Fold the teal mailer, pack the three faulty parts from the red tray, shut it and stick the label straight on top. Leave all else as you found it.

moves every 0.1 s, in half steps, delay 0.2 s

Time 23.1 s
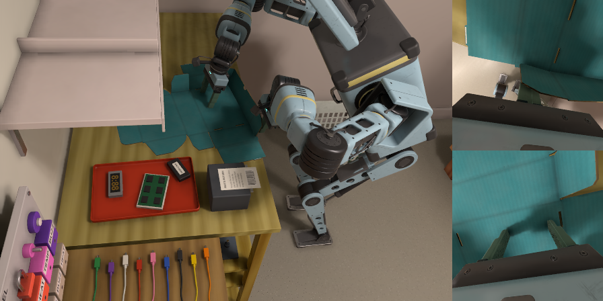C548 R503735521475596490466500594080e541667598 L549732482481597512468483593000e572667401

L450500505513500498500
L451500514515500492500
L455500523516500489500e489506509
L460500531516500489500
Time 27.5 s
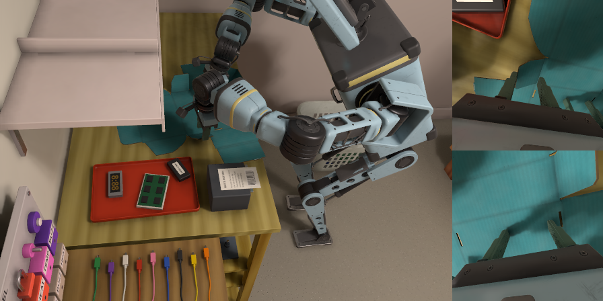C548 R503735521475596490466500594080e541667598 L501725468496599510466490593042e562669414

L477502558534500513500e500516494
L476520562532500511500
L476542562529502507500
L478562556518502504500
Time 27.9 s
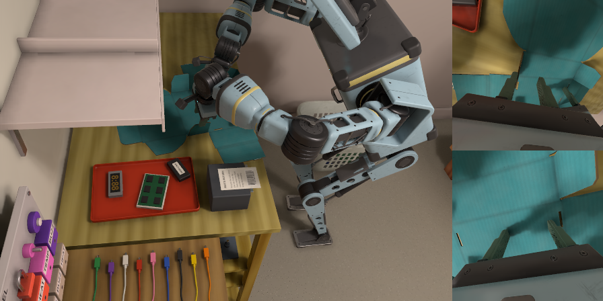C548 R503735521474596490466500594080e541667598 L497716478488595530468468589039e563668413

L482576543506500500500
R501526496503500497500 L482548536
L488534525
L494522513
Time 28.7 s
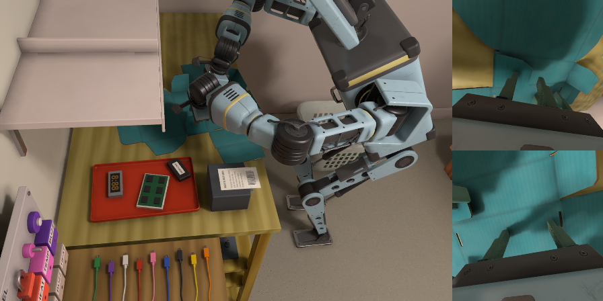C548 R503735521475596491466500594079e541667598 L492729491487592538469460586040e558677420

L510486442465502478473
L504502442467502479500
L498512449470502482500
L495510469480502489500
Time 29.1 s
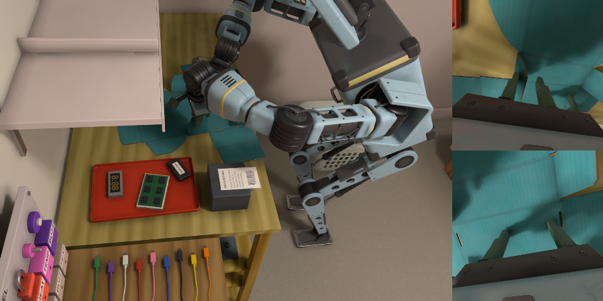C548 R503735521475596490466500594079e541667598 L495724481501599516465486593028e556671425

hold
hold
hold
L496504499
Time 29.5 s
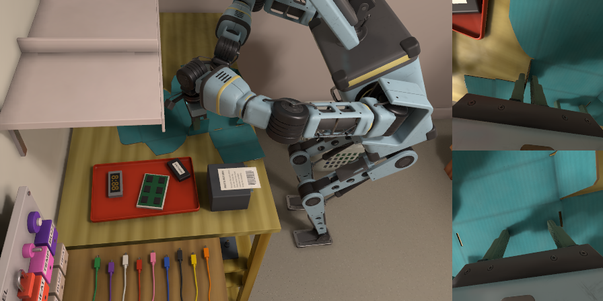C548 R503735521475596490466500594079e541667598 L495725475508600504466499594013e554669430

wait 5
L497506497
L495506496
hold
hold
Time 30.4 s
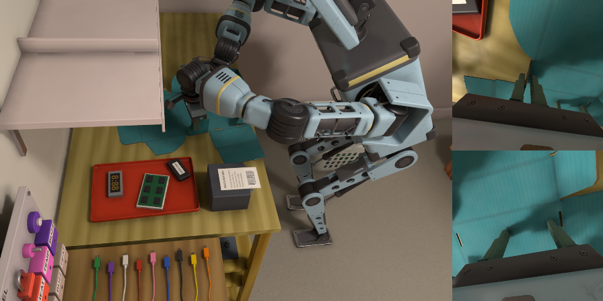C548 R503735521475596490466500594079e541667598 L495726475508600504466499594013e554670430

hold
L498504499498500499495
L499504497
L497502497498500499497
L497502497500500500497
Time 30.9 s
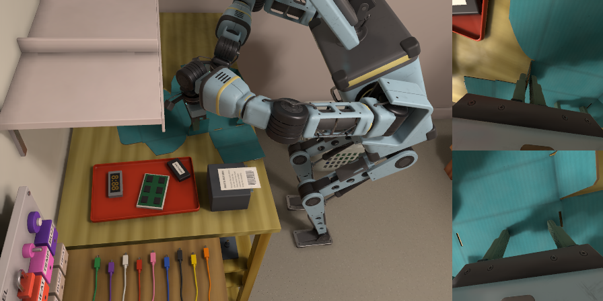C548 R503735521475596490466500594079e541667598 L494726475508600503466500594006e554670431

L501498498498500508500
L505494497492500518500
L511492499489500528500e520468464
L514490502486500536497
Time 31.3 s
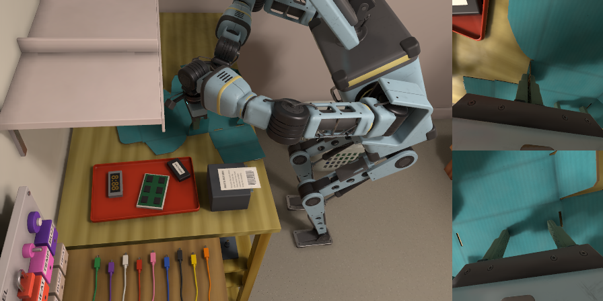C548 R503735521475596490466500594079e541667598 L495726475503600502466499594003e555669430

L518490504485500539500
L520492504483500541500
L522494505483500539500
L525496506486500536500
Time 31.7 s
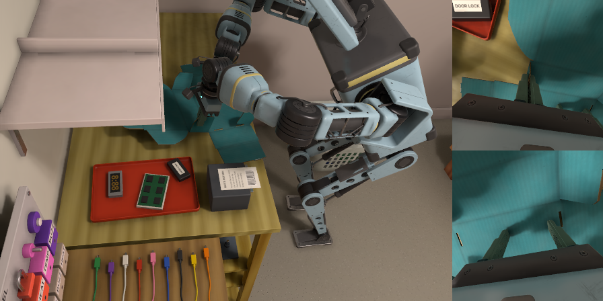C548 R503735521475596490465500594079e541667598 L498723476475597492466499594002e559662422

L529500507489500526500
L535504509493500516500
L540508513
L543514516501502492500
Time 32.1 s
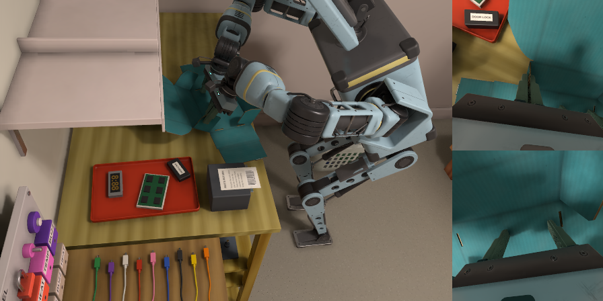C548 R503734521475596490465501594079e541667598 L502720478451585483465499594002e562657420

L547522517504504482500
L547530517506504477500
L541540516507502473500
L534548513507502471500
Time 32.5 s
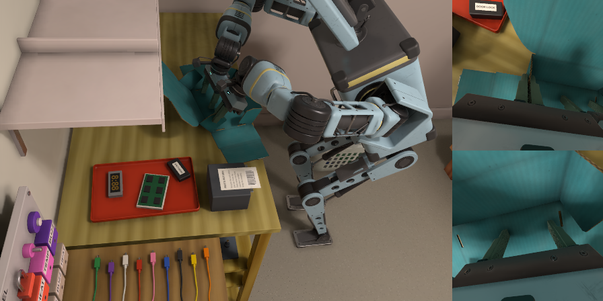C548 R503735520475596490464500593080e541667598 L510721480451586483465498594003e563656419

L524556510509502473500
L513558504507502477500
L504558501e494522500
L495554496504502489500
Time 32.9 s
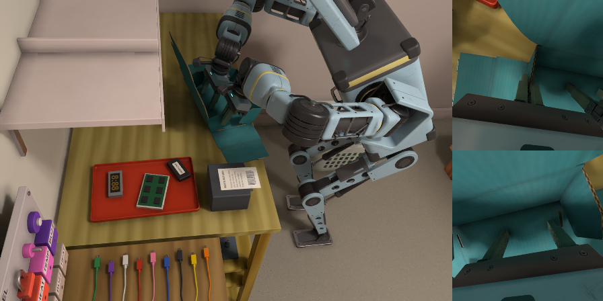C548 R503735520475596490464500593080e541667598 L516726483463592487466499594003e562659419

L484544493504500487500
L474536489506500483500
L476538490507500485500
L480540491505500491500
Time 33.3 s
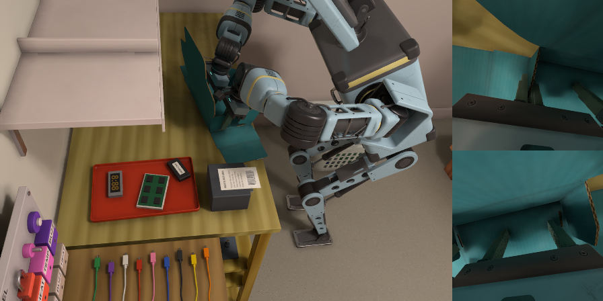C548 R503734520474596490466501594080e541668598 L517731483471595489466500594003e561661419

L484536493
hold
L487526494503498497500
hold
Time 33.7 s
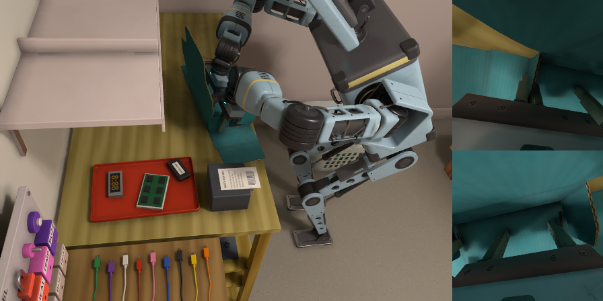C548 R503734520474596490466501594080e540668598 L515733483475597491467500594003e560664420

R501522504
R510492508
R521454513 L490524492
R523418514e516450522
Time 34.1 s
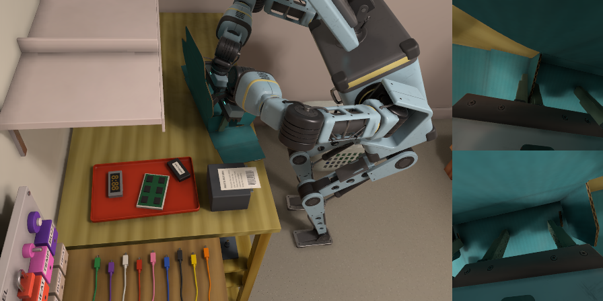C548 R503734521474596490467500594080e540668598 L515734483476597491466500594003e560664419

R527406515499500497500e520444523
R526406523496510492500 L499520497
R525418540493522483530
R518446569489538475500
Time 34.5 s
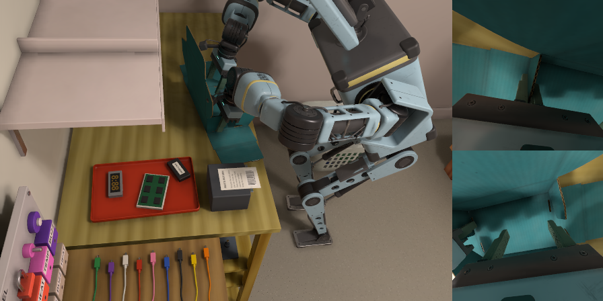C548 R509717524476597490467501594080e544659602 L514734482475596492466499594002e560663419

R511478596485550468500
R506494611482554465500e539520595
R505500613482554465500e547522595 L499518497
R505500613484554465500e548524585 L499512496
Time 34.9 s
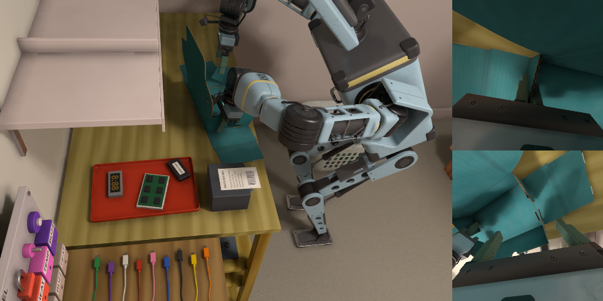C548 R513707538489599488493512599110e549656615 L514734482475596492466499594002e560664419

R506500611484552465500e550526577 L499506496505500497500
R505500609482552465500 L499506496511500499500
R504504604482554465500 L501506496514500502500
R492520594484554465500 L501506498517500506500
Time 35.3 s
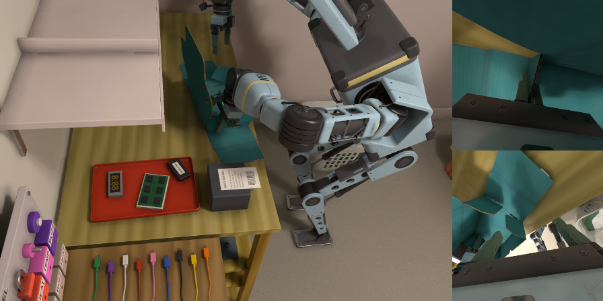C548 R515706566509596473542521588110e560661635 L514734482476597494467498594002e561663419

R478538586484554465500 L501504498520498504500
R470550572484554465500 L501504498516498503500
R469556555485550468500e510528509 L501506498511500504500
R487558513490530480500e503520505
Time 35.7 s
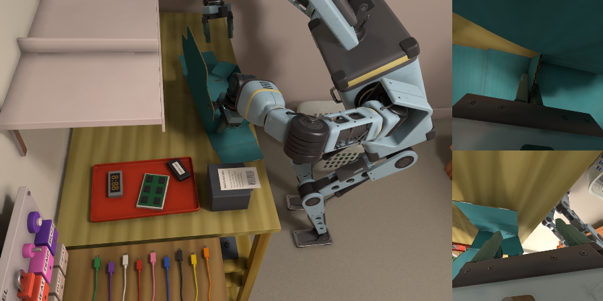C548 R512712586519587455579515560110e569669646 L514734481472596506467485593002e564666412

R507558473e501514503
R516556451e498514499
R516552451
R510534470 L500512500499500497500
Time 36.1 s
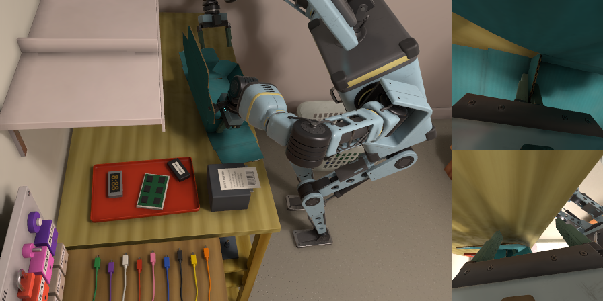C548 R511724586520582446590507544110e570674647 L514734481471595509467481593002e565667410

L500516500495498496500
R498496499 L500518500491498495500
R498488499 L500518500487500494500
R499482497 L500518500486500491500
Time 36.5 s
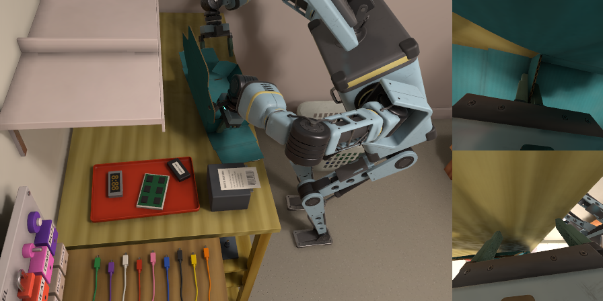C548 R513729581520582446590507544110e569676647 L514734481471596506467484593002e564667411

R499480496 L500518500486500491500
R501480492499500504500 L500522500488500492500
R502478486498500506500 L500524500490500492500
R505468478498500508500
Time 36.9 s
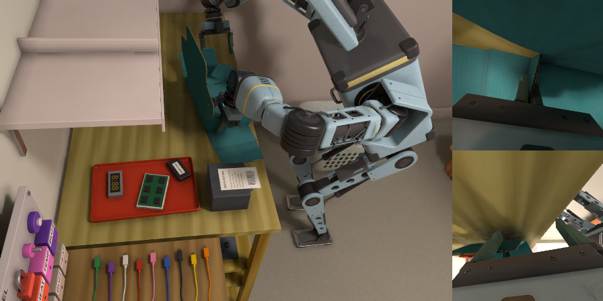C548 R513726580519582446590508544110e569675647 L514734482474596496466495594002e562665416

R506460468498500512500 L500524500498500493500
R511456453509496524500
R513454439520490536500
R513460433525488540500e487456481
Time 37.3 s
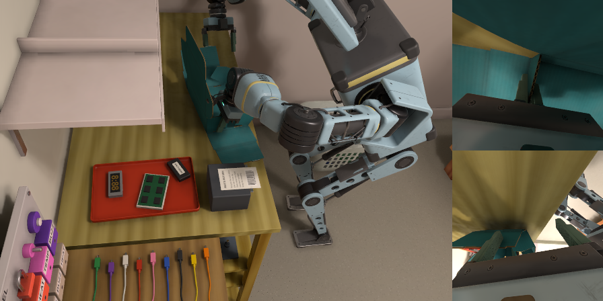C548 R514719576514582445589514543110e571673648 L514734482475596492466499594002e560664419

R513472433528488536500e480450472
R515484433529490533500
R516496432528492530500
R515510433520494523500
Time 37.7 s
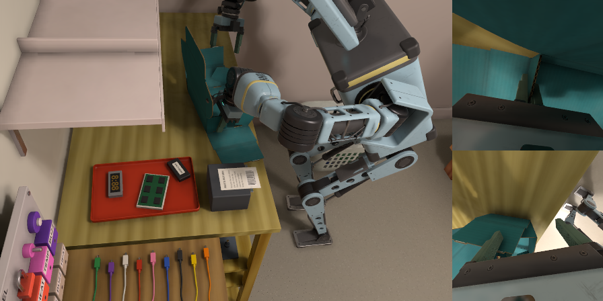C548 R518710561491593463578529555110e569665644 L514734482475597491466500594002e560664419

R515520440508496515500
R510518463500498506500
hold
hold
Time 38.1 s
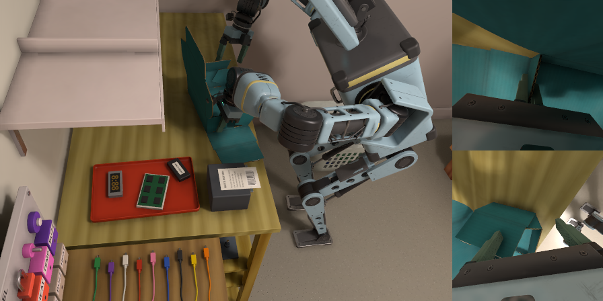C548 R522712548477594474571535561110e562658635 L514734482475597491466500594002e560664419

hold
R494516475491498516500e500500500
R493528451484496530476e493510496
R491516451486496523500
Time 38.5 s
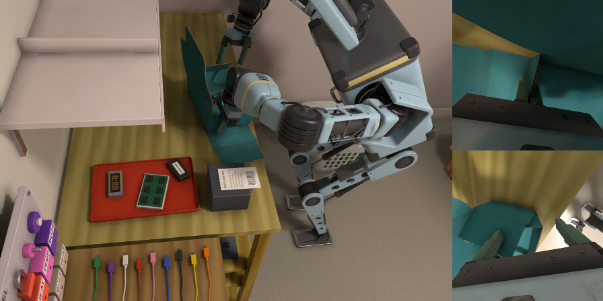C548 R522712547477593473571535561110e561658634 L514734482475597491466500594002e560664419

R486502464492496510463
R483496474
R485498480
R489502488504500499500
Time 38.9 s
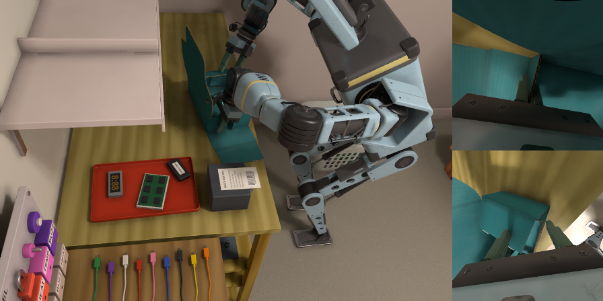C548 R520715538462585464563552558067e559659633 L514734482476597491466500594002e560664419

R494508494509498499500 L500522500501500496500
R496512494516494495500
R497516497525492489500
R497522501532490487500
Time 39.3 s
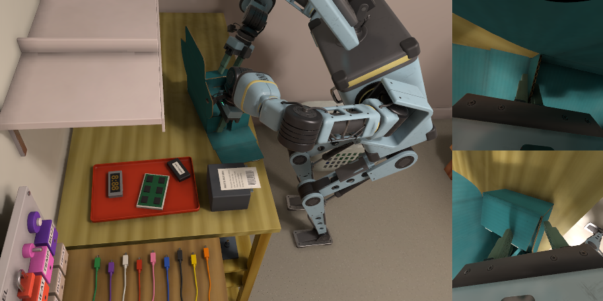C548 R519715536464587468562549561065e556658629 L514734482476597491466500594002e560664419

R496528505534488486500
R494534506531488483500e476492450
R493536508524488478500e481500462
R492536512514492482500
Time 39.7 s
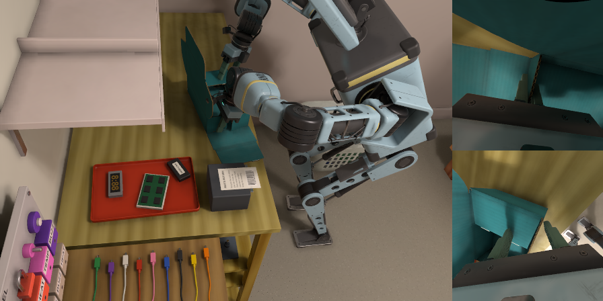C548 R519719536472595484561530574065e551655619 L514734482476597491466500594002e560664419

R493534515509498486523
R498528520504498495500
R500520525501488504500
R489514526503464516500
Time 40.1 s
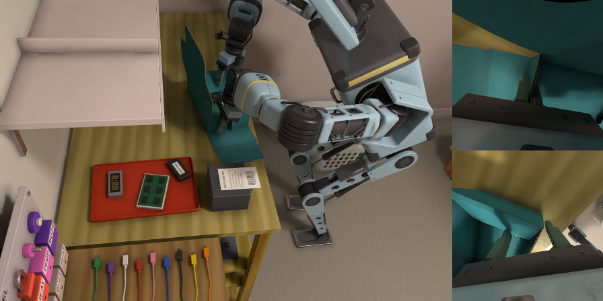C548 R519726538486599495559513580077e548657614 L514734482476597491466500594002e560664419

R474510521507440523500
R463504515512426527500e512504523
R457498509516422528487e510494514
R448492492522418530500
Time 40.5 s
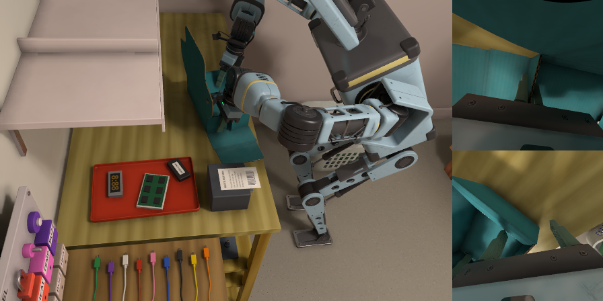C548 R516728543475596491528516595088e551659620 L514734482476597491466500594002e560664419

R440490476523422533469
R447498464515454530500
R459510459506486525480
R478524472505502516500
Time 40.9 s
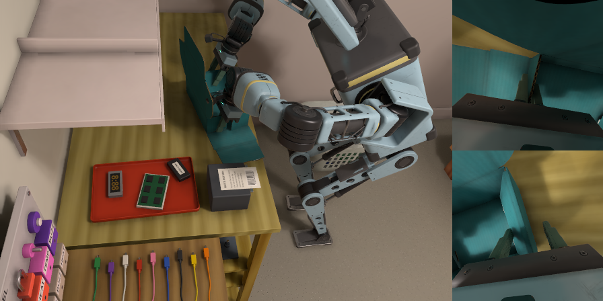C548 R505726540460590485469502595056e551658620 L513734482476597491465500594002e560664420

R490532491508506509477
R496524499506506502500
R502518494501502498490
R501516498499500497490
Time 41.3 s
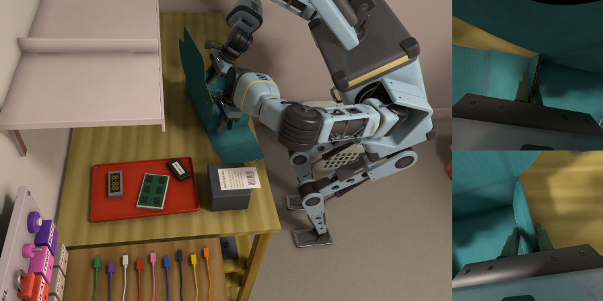C548 R501729537450586489468494595032e547660614 L513734482476597491465500594002e560664419

R499514502499500497490
R496510505497498497490
R496508507495498496490
R496506507499500497490
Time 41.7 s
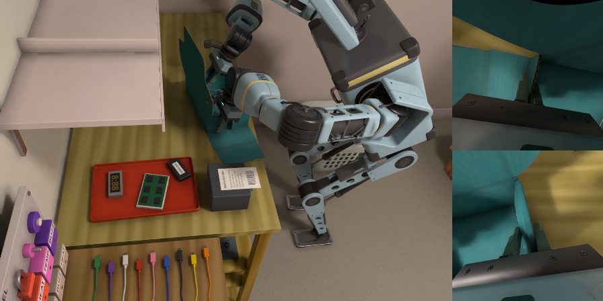C548 R501729537451586485467498594026e548660616 L513734482476597491465500594002e560664419

R496506505503502499490
R496506505504502499490
R496506505504502499490
R498506506504502499490
